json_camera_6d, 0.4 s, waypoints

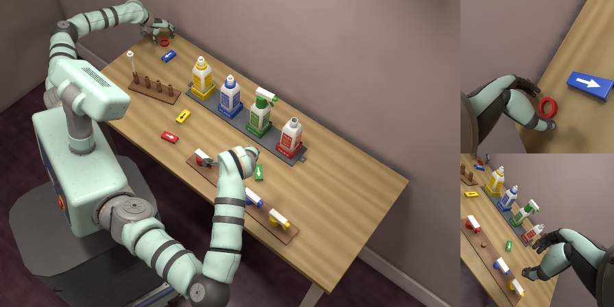R 45 42 1238, -1 52 85, 49 -74 46, 40, tips 12 13 105, 20 65 106, 6 66 105. L -275 -477 1878, -1 52 85, -86 43 -27, 59, tips 13 -3 104, 20 -75 106, 5 -75 106. Base. Camera 1385, 0 -52 -85
{"right": {"position": [0.045, 0.042, 1.238], "rotation": [-0.873, -0.418, 0.251, 0.488, -0.743, 0.459], "gripper": 0.040, "thumb": [0.012, 0.013, 0.105], "index": [0.020, 0.065, 0.106], "middle": [0.006, 0.066, 0.105]}, "left": {"position": [-0.275, -0.477, 1.878], "rotation": [0.509, 0.737, -0.445, -0.861, 0.432, -0.268], "gripper": 0.059, "thumb": [0.013, -0.003, 0.104], "index": [0.020, -0.075, 0.106], "middle": [0.005, -0.075, 0.106]}, "base": [0.000, 0.000, 0.000]}

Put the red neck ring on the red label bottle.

{"right": {"position": [0.045, 0.042, 1.238], "rotation": [-0.873, -0.418, 0.250, 0.488, -0.743, 0.459], "gripper": 0.041, "thumb": [0.013, 0.012, 0.105], "index": [0.020, 0.065, 0.106], "middle": [0.006, 0.066, 0.105]}, "left": {"position": [-0.274, -0.474, 1.880], "rotation": [0.509, 0.737, -0.445, -0.861, 0.432, -0.268], "gripper": 0.056, "thumb": [0.013, -0.006, 0.104], "index": [0.020, -0.072, 0.106], "middle": [0.005, -0.072, 0.106]}, "base": [0.000, 0.000, 0.000]}
